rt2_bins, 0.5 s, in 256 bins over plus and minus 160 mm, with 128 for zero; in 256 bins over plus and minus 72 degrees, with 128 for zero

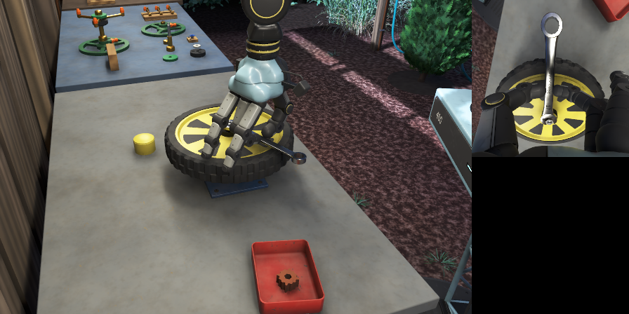R 538 33 130, -1 0 -100, 65 76 0, 10, tips 0 -20 158, 30 113 166, 0 14 160, -30 113 166. Camera 497 767 563, 10 -83 -54, -99 -12 0

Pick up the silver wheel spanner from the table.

0 130 127 128 128 128 128 255 128 128 128 128 128 128 128 128 128 128 128 128
